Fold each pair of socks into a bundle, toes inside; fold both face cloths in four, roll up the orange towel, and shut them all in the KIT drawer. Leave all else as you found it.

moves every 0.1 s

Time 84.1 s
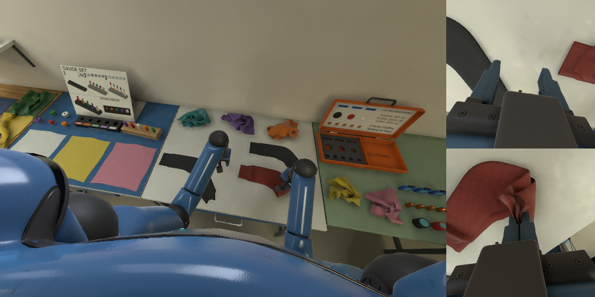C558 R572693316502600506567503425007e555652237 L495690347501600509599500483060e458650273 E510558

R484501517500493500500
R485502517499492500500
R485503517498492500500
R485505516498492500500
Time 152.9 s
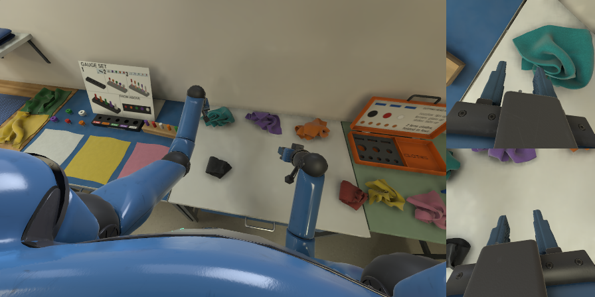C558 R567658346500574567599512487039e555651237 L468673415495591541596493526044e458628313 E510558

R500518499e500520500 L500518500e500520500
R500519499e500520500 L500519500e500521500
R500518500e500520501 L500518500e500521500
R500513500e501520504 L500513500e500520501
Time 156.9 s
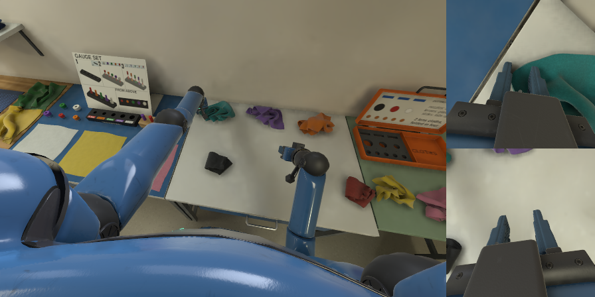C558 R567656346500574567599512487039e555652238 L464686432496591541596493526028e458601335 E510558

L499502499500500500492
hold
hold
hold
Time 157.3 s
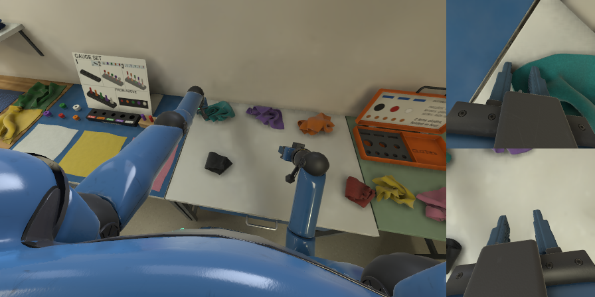C558 R567656346500574567599512487039e555652238 L464686432496591542596493526023e458602334 E510558

hold
hold
L499503499499500500491
hold
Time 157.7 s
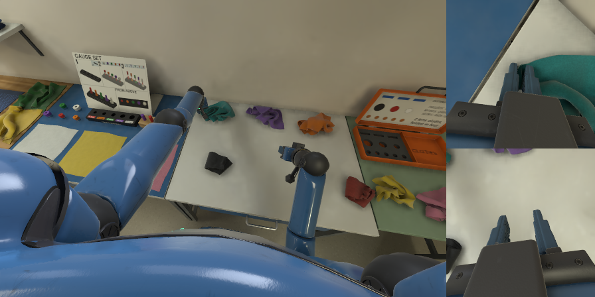C558 R567656346500574567599512487039e555652239 L464686433496591542596492526012e458601335 E510558

hold
hold
L499503498499500501495
hold
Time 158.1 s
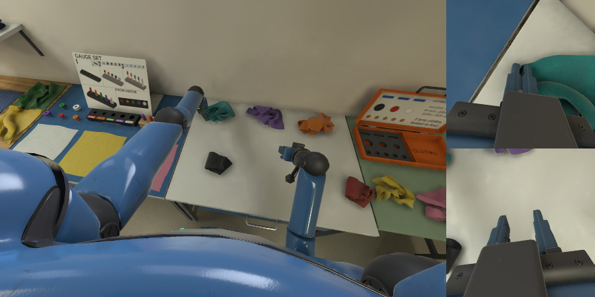C558 R567656346500574567599512487039e555652239 L464686433496591541596493526005e458600336 E510558

hold
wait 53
L499502499500500500500e499517492
L499499497e498530484
L499494496501501501500
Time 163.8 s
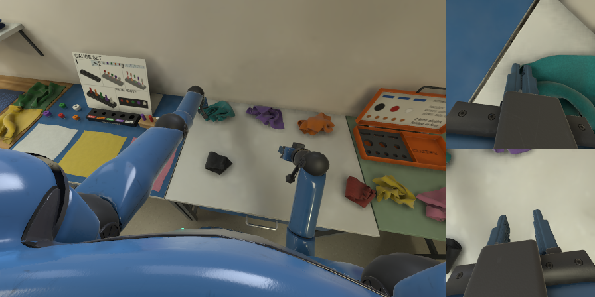C558 R567656346500574567599512487039e555652238 L464685432496591542596492526005e457606332 E510558

L499489494502501502500
L500484492503501503500
L500479491504501503500
L501475489505502503500
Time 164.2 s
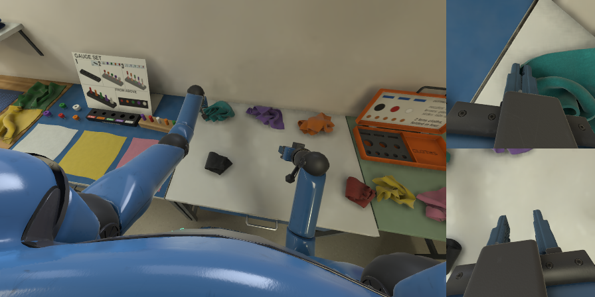C558 R567656346500574567599512487039e555652238 L464680429494589545597495524005e457619323 E510558

L502472488506503503500
L503468487507503503500
L504465486507504501500
L505464486508506499500
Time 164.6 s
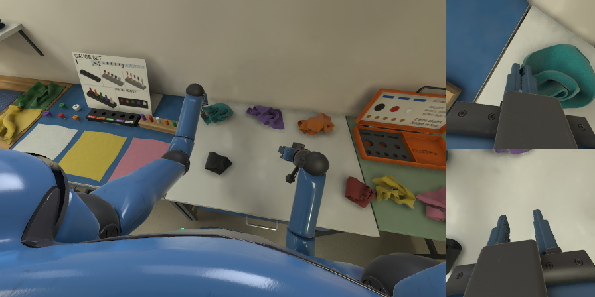C558 R567656346500574567599512487039e555652238 L465665423493583555598496518005e457630313 E510558

L506464487509507498500
L508464487508506498500
L509463486508506498500
L510463487509507498500
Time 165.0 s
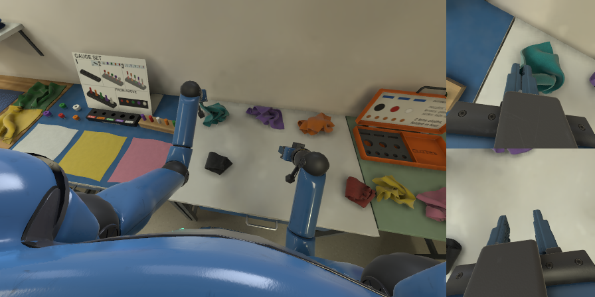C558 R567656346500574567599512487039e555652238 L468649417501576565599491508005e456635306 E510558

L511464487509507497500
L512465486508507497500
L513466486508507497500
L514467486508507497500
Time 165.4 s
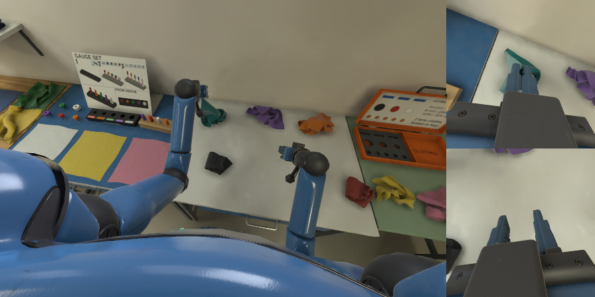C558 R567656346500574567599512487039e555652238 L474633411512566574599487496005e456638302 E510558

L515467486508508497500
L518466486508509497500
L520466486508509497500
L522467486508509497500
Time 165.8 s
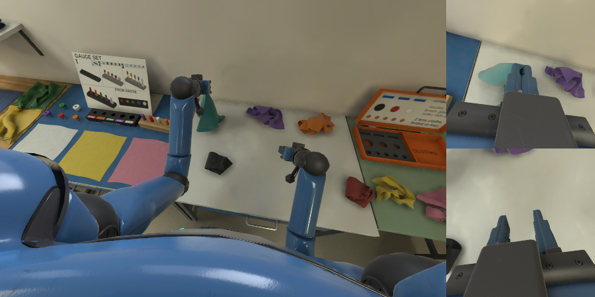C558 R567656346500574567599512487039e555652238 L481618405524556579597484481005e457639300 E510558

L523468486508509497500
L524469485508510497500
L525471484508510497500
L526474483508509497500
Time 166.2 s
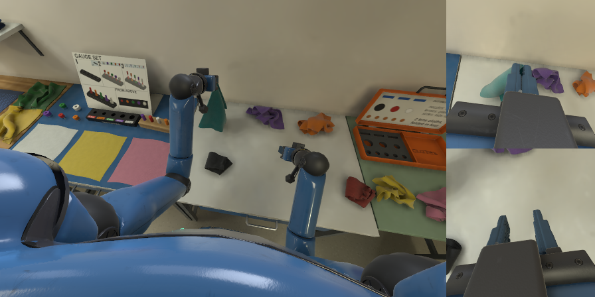C558 R567656346500574567599512487039e555652238 L492604398538545581592483466005e458639300 E510558

L526477482507509497500
L526480481507508498500
L526482480506507499500
L526484479505506499500
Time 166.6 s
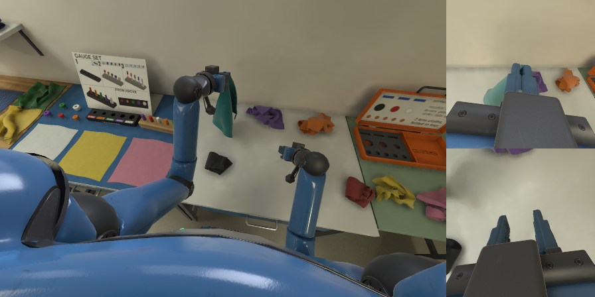C558 R567656346500574567599512487039e555652238 L504595389549535580587485453005e462640298 E510558

L527485478505505499500
L528486477505505499500
L528486476505506499500
L527489477505506499500
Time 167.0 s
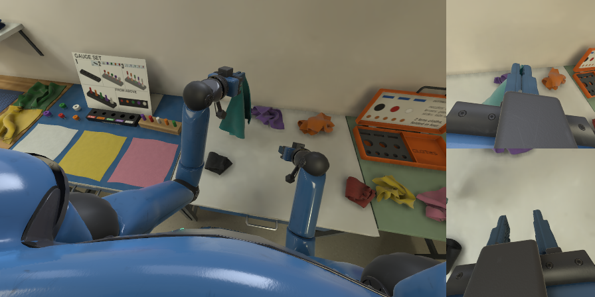C558 R567656346500574567599512487039e555652238 L516589379556528578583488445005e466640295 E510558

L526492478505505499500
L523494480504504499500
L519495483503504499500
L515496486503503499500
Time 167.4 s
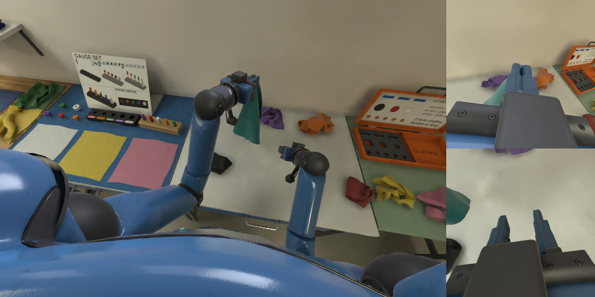C558 R567656346500574567599512487039e555652238 L526586371561523576579490439005e470641291 E510558

L512497490502502500500
L508499493501502500500
L505499496
hold
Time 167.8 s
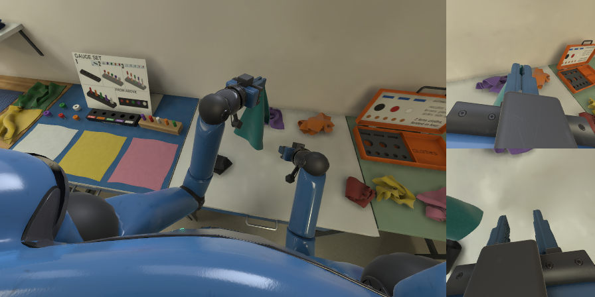C558 R567656346500574567599512487039e555652238 L530586368563521575578491437005e471642289 E510558

L500500499
hold
hold
L500499500501500500500
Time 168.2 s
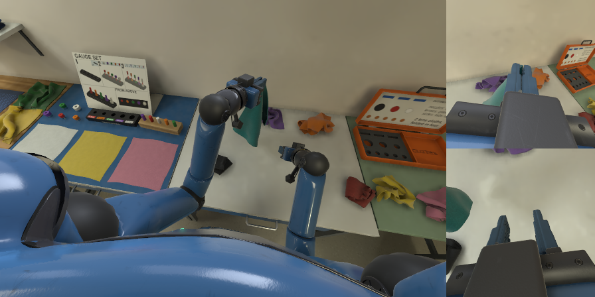C558 R567656346500574567599512487039e555652238 L530585367563521575577491437005e471642289 E510558

hold
hold
hold
hold
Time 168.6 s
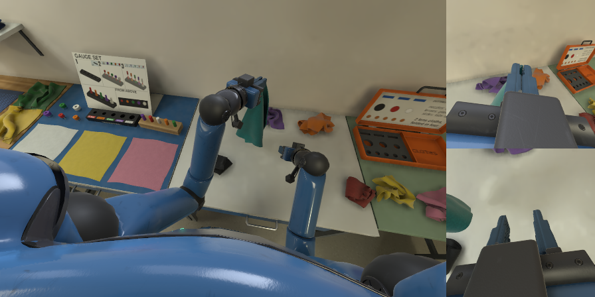C558 R567656346500574567599512487039e555652238 L530585367563521575577492437005e471642289 E510558

hold
hold
hold
hold
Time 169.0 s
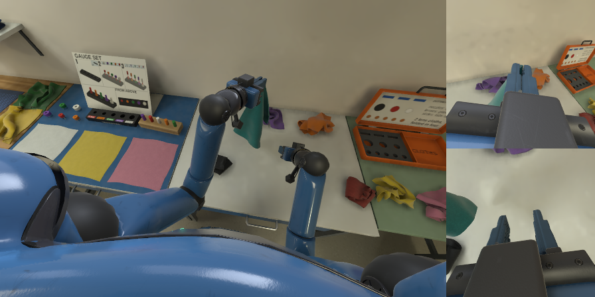C558 R567656346500574567599512487039e555652238 L530585367563521575577492437005e471642289 E510558

hold
hold
hold
hold
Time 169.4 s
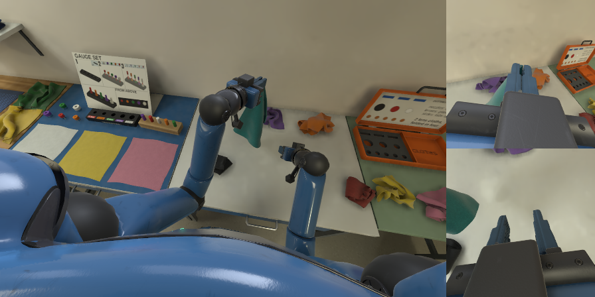C558 R567656346500574567599512487039e555652238 L530585367563521575577492437005e471642289 E510558

R499499501501499500500
R499498503502496500503
R499497506503493500500
R498495509505490500500
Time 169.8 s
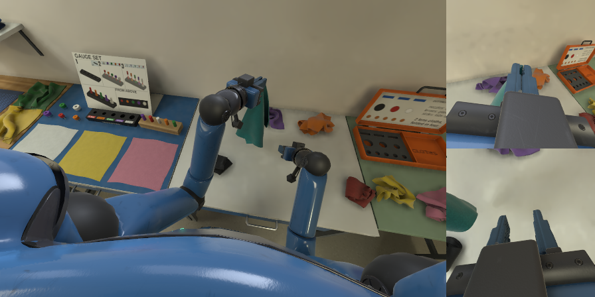C558 R567655347497573568599512492039e555652239 L530585367563521575577492437005e471642289 E510558

R497494510506488500500
R497493511507487499500
R497493511507487499500
R497492510507486500500
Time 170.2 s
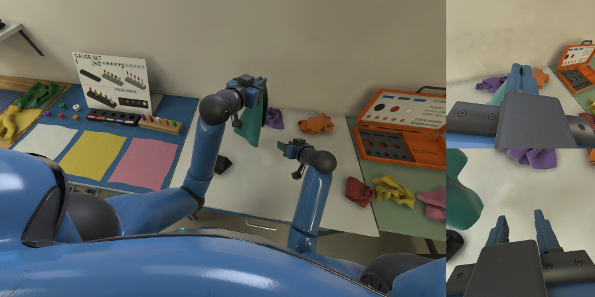C558 R565652352482566573598511514042e556652241 L530585367563521575577492437005e471642289 E510558

R496493510507486500500
R496493510507487500500
R497493510507487500500
R497493510507486500503
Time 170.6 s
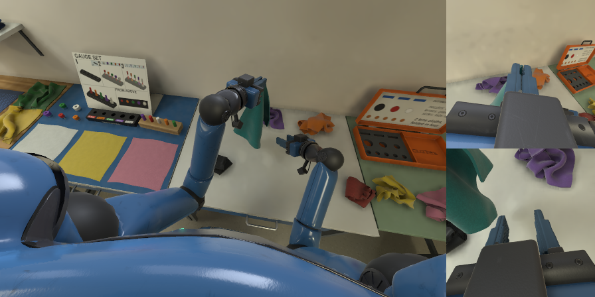C558 R563649356467558575593508535042e558652246 L530585367563521575577492437005e471642289 E510558

R497493510507486500500
R497493509507487500500
R497494509507488499500
R497495508506489499500
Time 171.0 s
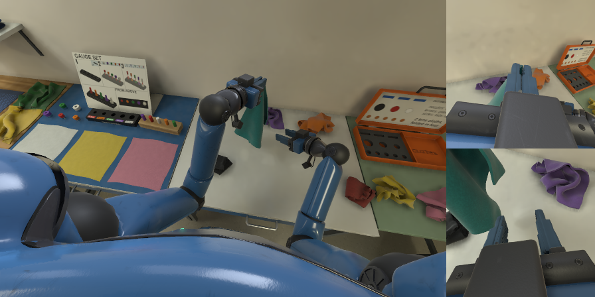C558 R562646361452550572584502554045e561650252 L530585367563521575577492437005e471642289 E510558

R498496505504492500500 L500500499
R499497503502495500500
hold
hold
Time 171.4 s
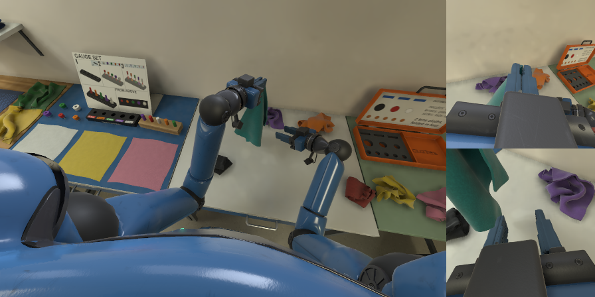C558 R562645362446547570579500561045e563650255 L531585367563521575577492437005e471642289 E510558

hold
hold
hold
hold
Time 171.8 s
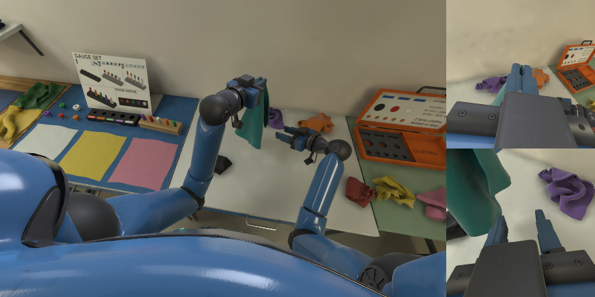C558 R562645362446547570579500561045e563650255 L531585367563521575577492437005e471642289 E510558

hold
hold
hold
hold
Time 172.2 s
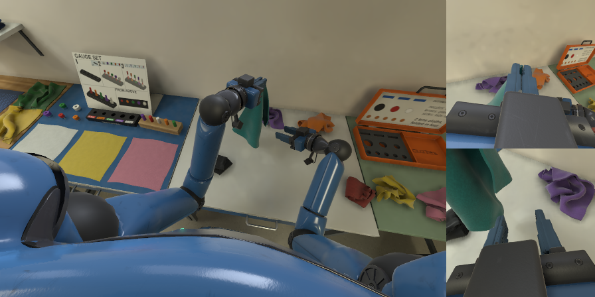C558 R562645362446547570579500561045e563650255 L531585367563521575577492437005e471642289 E510558

hold
hold
hold
hold
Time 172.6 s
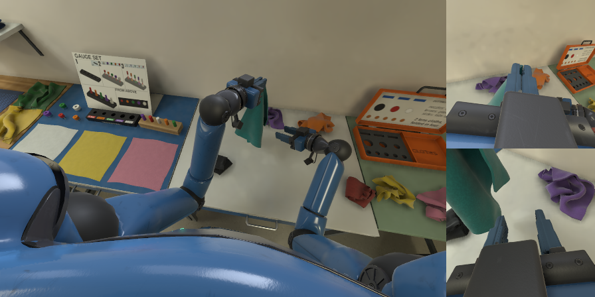C558 R562645362446547570579500561045e563650255 L531585367563521575577492437005e471642289 E510558

hold
hold
hold
hold
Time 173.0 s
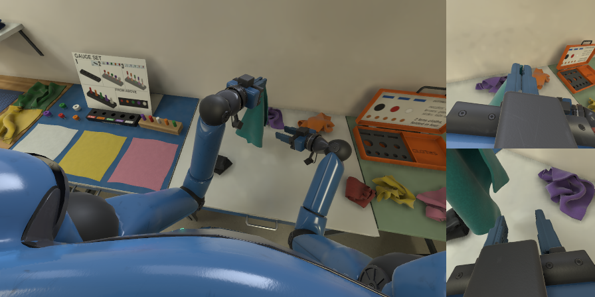C558 R562645362446547570579500561045e563650255 L531585367563521575577492437005e471642289 E510558

hold
hold
hold
hold
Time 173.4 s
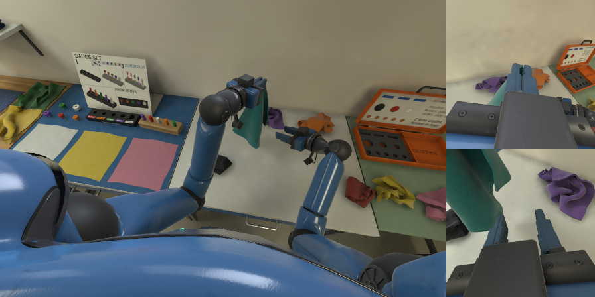C558 R562645362446547570579500561045e563650255 L531585367563521575577492437005e471642289 E510558

hold
hold
hold
hold
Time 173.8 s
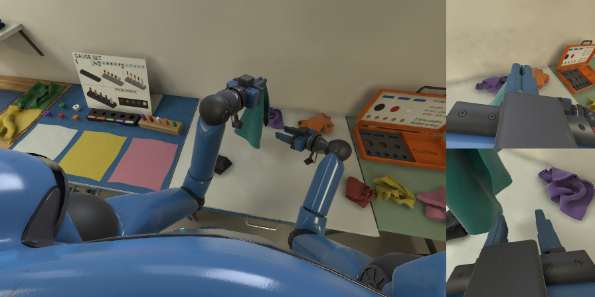C558 R562645362446547570579500561045e563650255 L531585367563521575577492437005e471642289 E510558

hold
hold
hold
hold
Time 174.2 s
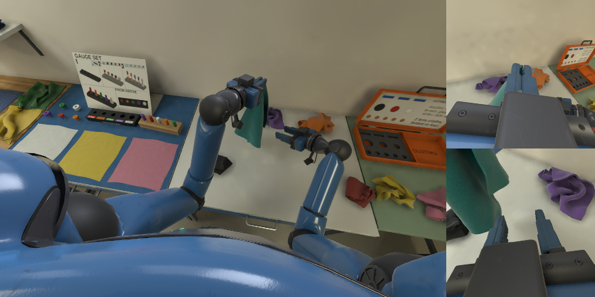C558 R562645362446547570579500561045e563650255 L531585367563521575577492437005e471642289 E510558

hold
hold
hold
hold
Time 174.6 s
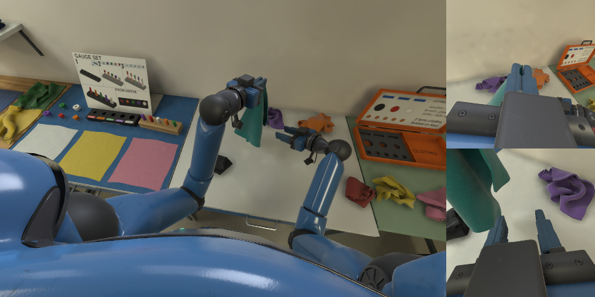C558 R562645362446547570579500561045e563650255 L531585367563521575577492437005e471642289 E510558

hold
hold
hold
hold
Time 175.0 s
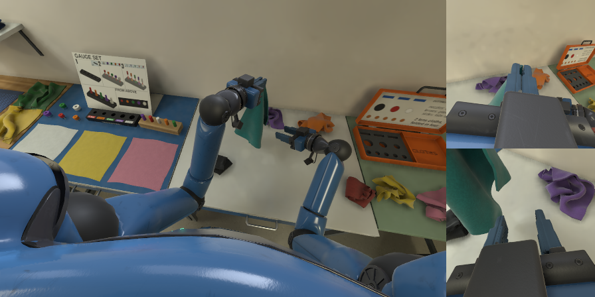C558 R562645362446547570579500561045e563650255 L531585367563521575577492437005e471642289 E510558

hold
hold
hold
hold
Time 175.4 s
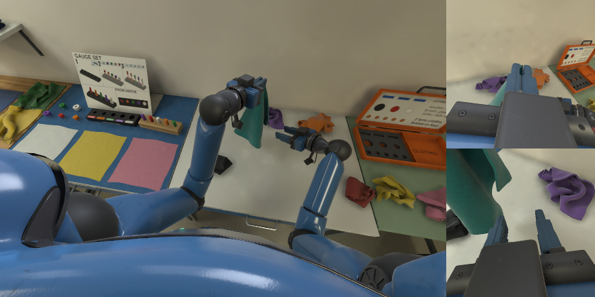C558 R562645362446547570579500561045e563650255 L531585367563521575577492437005e471642289 E510558

hold
hold
hold
hold
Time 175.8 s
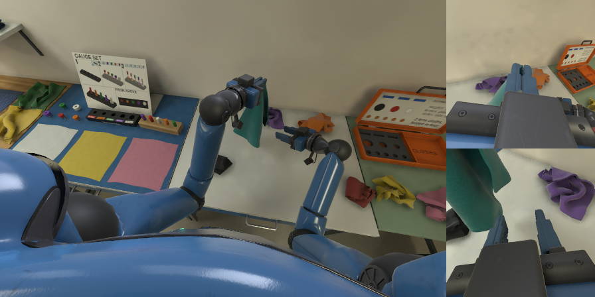C558 R562645362446547570579500561045e563650255 L531585367563521575577492437005e471642289 E510558

hold
hold
hold
hold
